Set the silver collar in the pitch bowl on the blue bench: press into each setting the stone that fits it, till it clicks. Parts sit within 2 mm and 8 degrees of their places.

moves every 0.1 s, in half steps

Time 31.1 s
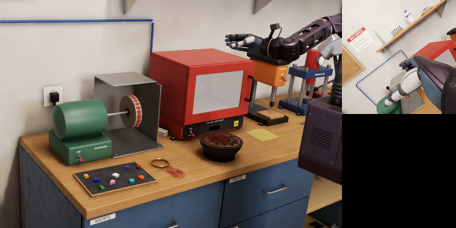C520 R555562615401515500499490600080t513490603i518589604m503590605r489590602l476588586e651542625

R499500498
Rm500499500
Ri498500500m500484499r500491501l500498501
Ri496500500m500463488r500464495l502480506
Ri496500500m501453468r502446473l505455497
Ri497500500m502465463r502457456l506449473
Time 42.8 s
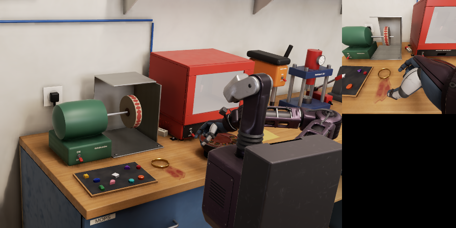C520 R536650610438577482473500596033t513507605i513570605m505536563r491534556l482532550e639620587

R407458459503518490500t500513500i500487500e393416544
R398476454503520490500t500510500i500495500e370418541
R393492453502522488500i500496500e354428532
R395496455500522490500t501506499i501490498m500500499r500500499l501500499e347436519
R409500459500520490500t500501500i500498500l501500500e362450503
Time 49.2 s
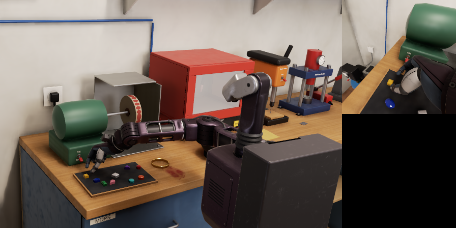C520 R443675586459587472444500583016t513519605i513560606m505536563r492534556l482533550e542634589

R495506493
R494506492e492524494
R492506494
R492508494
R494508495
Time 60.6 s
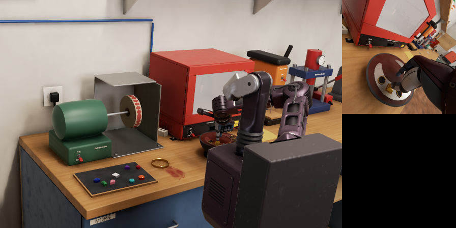C520 R560660644498599516540487591009t513524605i512555606m506536562r491535553l481534548e613600594

R500518500l501500501
R501522498i500499499r500499501
R500530500t499499500
R500534503l500499501
R502538504t498496501
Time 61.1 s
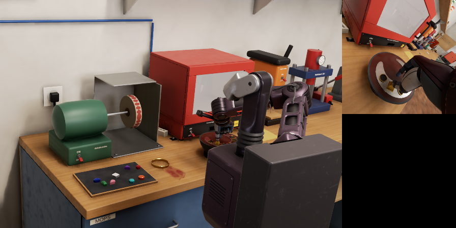C520 R559661643498599516540486591003t513529602i513554605m506536562r491534555l482534549e612601595

Rt498494502
Rt498492503
Rt498490503l501500501
hold
R504530508t498488504
R504510508t498488504e500496497
R502490507498500499500t498482504i500505500e498482490
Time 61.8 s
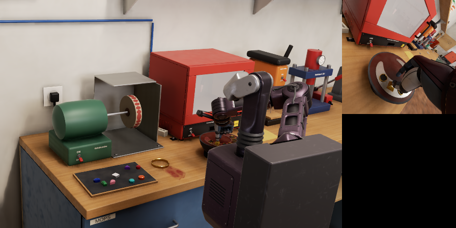C520 R560661643498599516540486591005t514528604i513554605m506537562r491534555l482533550e613601595

R490480500500492503500t497482502e505480488
R473474486502484510500t498484501
R455476473503478515500t500500499i500501500
R440484469502474520500t501507499
R431494467501472521500t501509498
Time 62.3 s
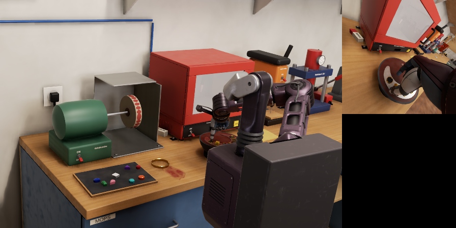C520 R551656640487598515528489595021t512514605i513559605m506537562r491534555l482533550e614598593

R427498466501470521500t501506499e497504503
R424500463499470523500e495508506
R425500462499470523500e497526513
R426502464497470523500
R426502464495470522500
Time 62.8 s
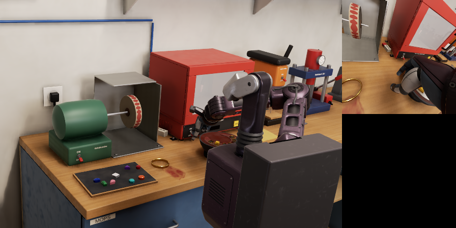C520 R532656631465593508504493600015t512520604i513559605m506537562r491534555l482533550e612602596

R423502465495468522500
R423506465495468522500
R423510465493468521500e474518515
R423512465491470521500e467518514
R420516465491470521500e462520515
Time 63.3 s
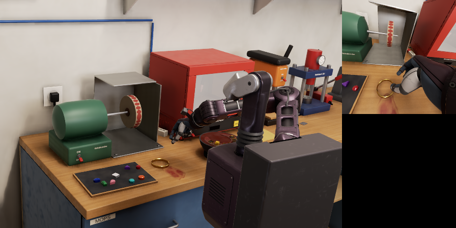C520 R514658623450586493479496598015t513520604i513559605m506537562r491534555l482533550e605607599

R420524465490470518500
R420540465490470518500
R424554466490474515500
R439560473493480512500
R457556480495488509500
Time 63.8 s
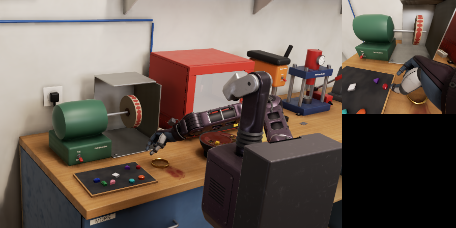C520 R493667613443577472456500590015t513520604i513559605m506537562r491534555l482533550e593617604

R478544489498494506500
R491528492
R498516496
R498508499
R498502499500500500500
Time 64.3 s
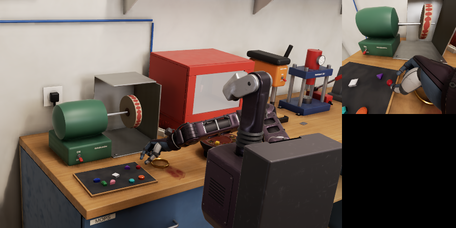C520 R489675612441574468452500588015t513520604i513559605m506537562r491534555l482533550e591625605

hold
R500500497
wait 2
R491506492
R482512488e482506500
R477518484
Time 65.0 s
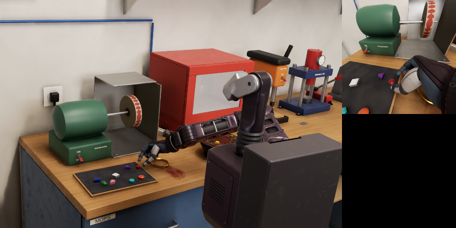C520 R487677610441574468452500588015t513520604i513559605m506537562r491534555l482533550e589626605

R479520485
R488518490
R494512495
R500504497
R500502497
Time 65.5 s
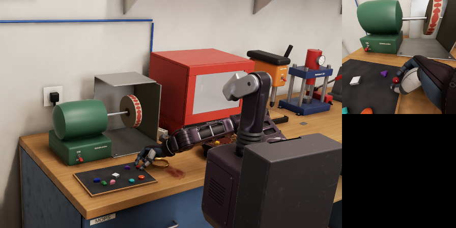C520 R485681609441574468452500588014t513520604i513559605m506537562r491534555l482533550e586629605

hold
Rt500504500i500496500
hold
Rt499504500i500496500
Rt499504500i500496500
Rt499504500i500496500
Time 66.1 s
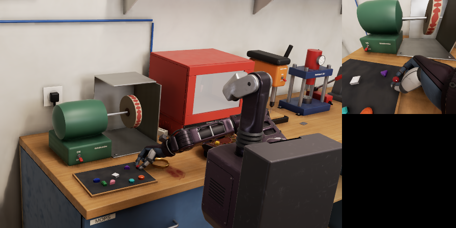C520 R485681609441574468452500588008t513524605i513554605m506536562r491534555l482533550e586629605

Rt499505500i500496500
Rt499501500i500498500
Rt500505498i501495498m500500499l500500499
Rt500508497i501492497m500500497r500500497l500500498
R498496499t500507498i501494498
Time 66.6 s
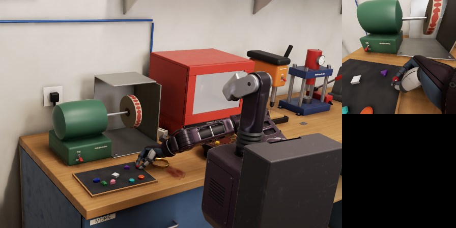C520 R485681609441574468452500588005t514526604i513552605m506537561r491534555l482533549e586629605

R498490499t499505499i500496499m500500497l500500498
R500482497m500500497r500500498l500500498
R500478497t500505499
R500478497r500501498
R500482497
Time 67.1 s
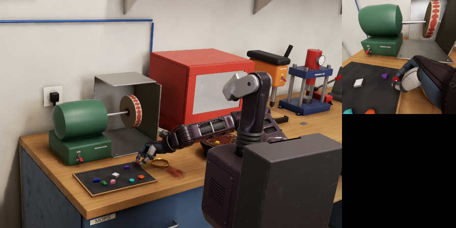C520 R485677609441574468452500588005t513526604i513552605m506537557r491534551l482533547e586626605

R500488497
hold
hold
hold
R504486501
R513472506500502500500
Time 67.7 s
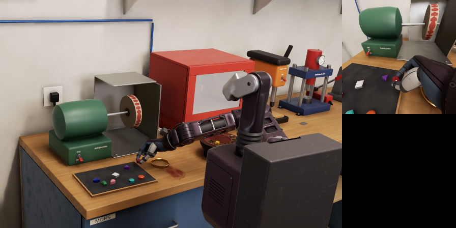C520 R485674609441574468452500588005t513526604i513552605m506537557r491535551l482533546e587624605

R528454510500504500500e525460495
R541444516500506500500
R558440527500510500500
R572444536501512498500
R583454540501512498500e578468481
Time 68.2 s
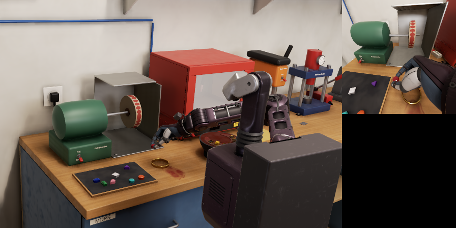C520 R499660616439574473459500591005t513526604i513552605m506537557r491535551l482533546e599615603

R588466541500514500500e580478478
R591476544500514500500
R592486542500514500500
R594494544500514500500
R592498545500514500500
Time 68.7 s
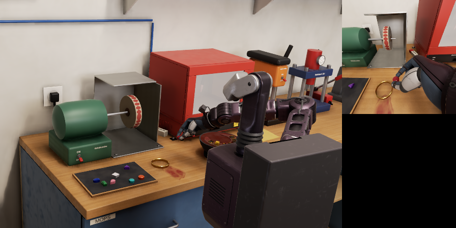C520 R521656627436574480470500595005t513526604i513552605m506537557r491535551l482533546e620613597

R594500546500514497500t502505499
R592500545500514497500
R592500545501512498500
R591504544500512500500
R576508537500510500500
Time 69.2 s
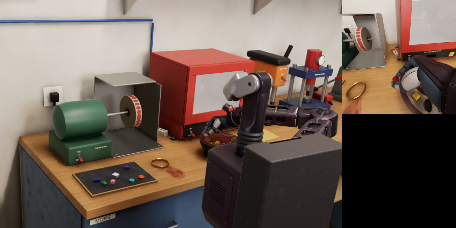C520 R547657641434574488482500598005t514526605i513552605m506537557r491535551l482533546e637620589

R557512529500506500500
R533518517501504498500
R515520507
R504514501
R500508500
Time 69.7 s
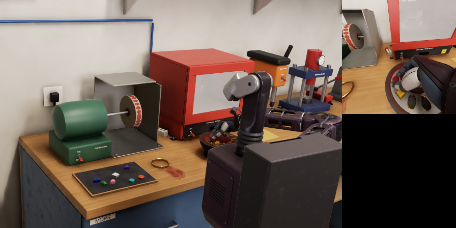C520 R554661644434574490485500599005t514526605i513552605m506537557r491535551l482533546e641623586

hold
Rt499505499
hold
hold
hold
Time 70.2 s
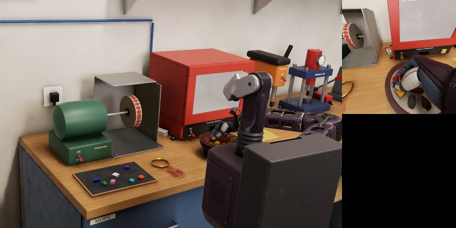C520 R554661644434575490485500599005t513526605i513552605m506537557r491535551l482533546e641623586

R498502496
R497508495
R497512497
R497514497
R496508499
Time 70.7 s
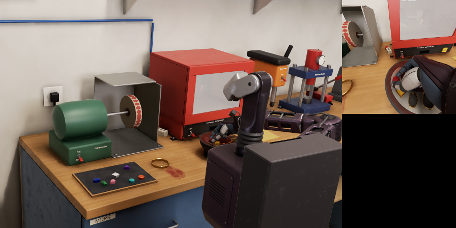C520 R553664644434575490485500599005t513527605i513552605m506537557r491535551l482533546e641624586

R494502498
R497500500
R500500503
R503500500
R504500495
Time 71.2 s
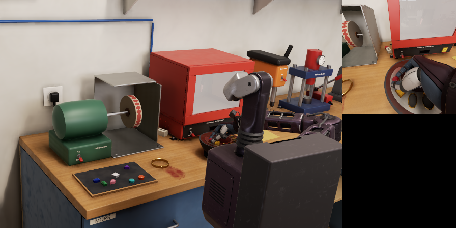C520 R554664644434575490485500599005t513526605i513552605m506537557r491535551l482533546e640624586

R501500493
R498500493
R497500495
R498500499
R497500500t501504499i501493499
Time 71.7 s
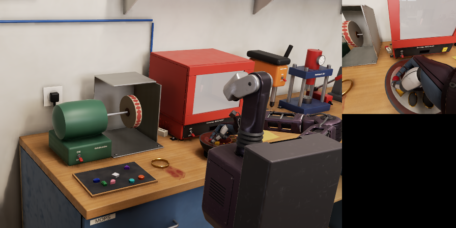C520 R554664644434574490485500599005t513527605i513553605m506537557r491535551l482533546e641624586

Ri501492498l501501499
Rt501503499i501495499
hold
Rt500504499
Rt500502499i500498499
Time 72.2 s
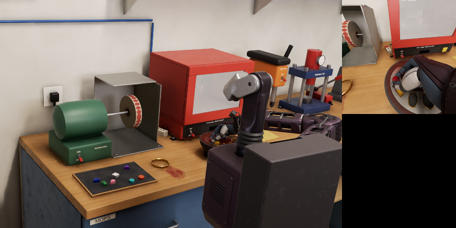C520 R554664644434575490485500599005t514526605i513552605m506537557r492535550l482534546e641624586

R498498496t500501500i499500500
R497496497501500496500t500498500i500502500
R497494497502500488500t500496500i500503500
R497492497504500480500t500497500
R495486496508502475500t500498500m500500501r500500501l500500501
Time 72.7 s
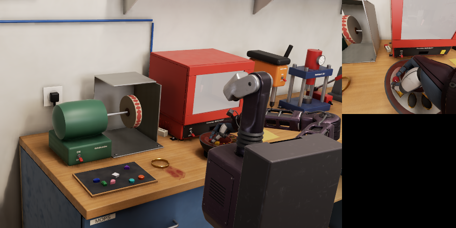C520 R554663644442581491485500599010t513523605i513556605m506537557r492535550l482534546e639623587

R494480498511504471500m500500502r500499502
R493480499511504468500m500501503r500499504
R494482501512504466500t499500500r500499503l500500501
R493486502514504465500m499500502l500500501
R492488506515504466500r500500502l500500501
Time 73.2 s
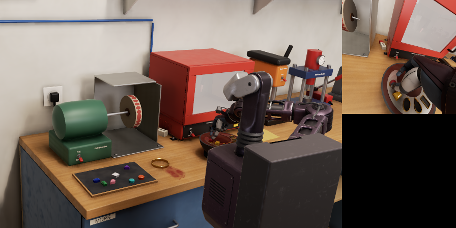C520 R553659645467595503487493599011t513523605i513556605m505537560r492534554l482534547e633616591

R488494511514502467500m500500502l500500501
R489498514513502469500l500500501
R490502512511502471500
R494508508509500476500m500500501
R497514503l500499501
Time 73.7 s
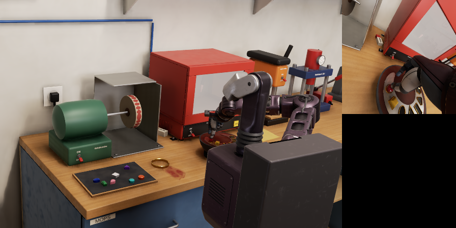C520 R552660648490599512486486598011t513523605i513556605m506537562r492534556l482534548e623611595

R498518499
R500522497
R500528500l501500501
R500534503t500497501l501500501
R499536504t500495502
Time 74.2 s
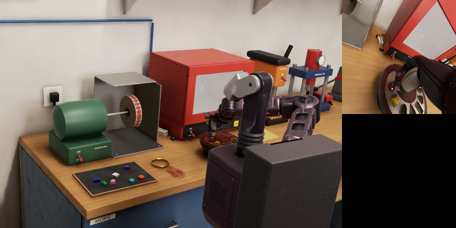C520 R552661647490599513485485598006t513527603i513556605m506537562r492534556l482533550e622612595

R499536507t500494502
Rt500492503
Rt500491503
Rt500491503
R499532507t500490503
R499512507t500489503
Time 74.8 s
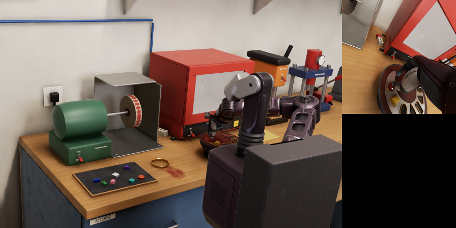C520 R552661648490599513485486598007t513527603i513556605m506537562r492534556l482533550e622612595

R496492505t500486503i500502500
R484480494499492502500t500485502
R469474475498484506500e501486496
R449476455497474510500t500500499e497486497
R431486443494470511500t500506499
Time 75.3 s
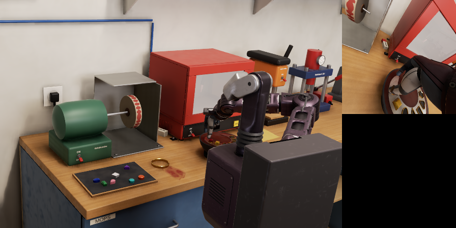C520 R548657646488599510479488597022t513512606i513558605m506537562r492534556l482533550e622609595

R419492435493466512500t500507499
R414496434491464511500t500505499
R413500433490464512500e464494512
R411500432488466511500e459492512
R414500431490466510500e453496513
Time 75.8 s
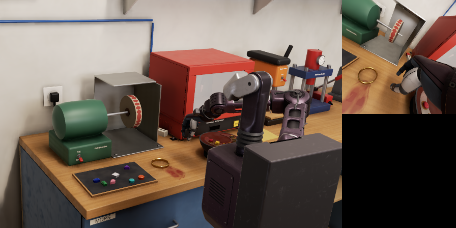C520 R524656627476597495449491586014t513520604i513558605m506537562r492534556l482533550e613608598

R414500431488466508500e450498513
R413502433488466508500e444502514
R413504433488466508500e439506514
R413506433488466508500e434512513
R413506433486466507500e429514511
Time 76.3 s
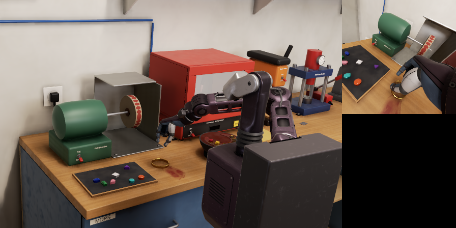C520 R502657610474594478426495567014t513520604i513558605m506537562r492534556l482533550e598608601

R413510433488466505500e423520509
R413512433488466505500e420526506
R411518432488468505500
R413524433487470503500
R417538437489472501500
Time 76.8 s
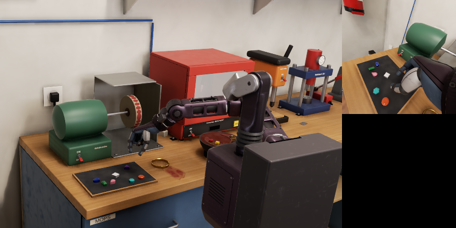C520 R479661592480589460410499543014t513520604i513558605m506537562r492534556l482533550e576616602

R423548442490476502500
R439552452493482502500
R457546464496488502500
R474538478499494502500
R486528489499498502500e484516494
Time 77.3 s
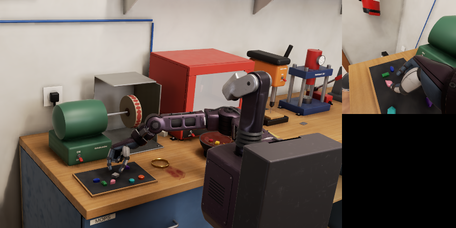C520 R465672582486587452404500529014t513520604i513558605m506537562r492534556l482533550e561629600

R497516495
R500506497500500500500
R501502498
hold
hold
